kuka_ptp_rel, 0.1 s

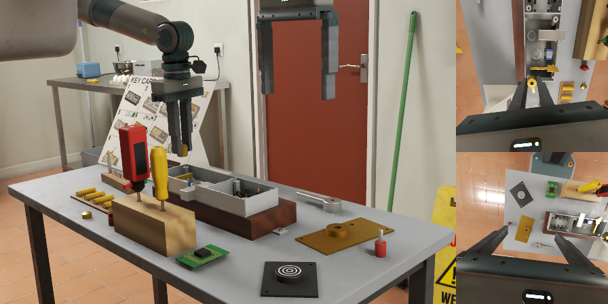R joints 121 29 -137 124 -81 51 -99, 493 -169 295, 0 0 -100, 0 100 0, 128. L joints 78 43 -105 113 -109 72 -7, 519 218 130, 0 1 -100, -99 -16 0, 25. Torso joints 930. Base. Camera -209 -780 417, 64 73 -24, 74 -67 -5

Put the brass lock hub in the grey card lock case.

R: PTP_REL {A1 -0.08, A2 -0.04, A3 -0.04, A4 0.02, A5 -0.14, A6 -0.07, A7 0.12}
L: PTP_REL {A1 -0.51, A2 -1.84, A3 -0.26, A4 -0.39, A5 -0.69, A6 -0.21, A7 0.20}
L: GRIP(16.0)
SET_torso({t1 0.9})
